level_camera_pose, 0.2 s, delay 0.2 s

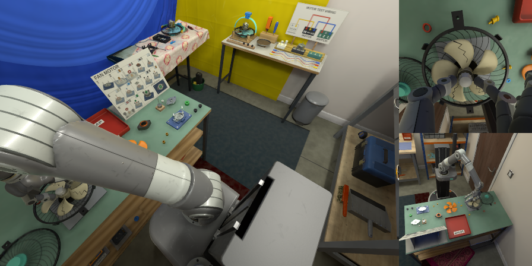R -578 648 181, 0 100 0, 67 0 74, 38, tips 0 -32 176, 30 125 157, 0 29 178, -30 125 157. Base. Camera 777, 0 81 59, 100 0 0
R355662295500600500567500574038t500500500i500500500m500500500r500500500 B500500500

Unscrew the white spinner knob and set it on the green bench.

R355662295500600500600500497036t500502500m500499500
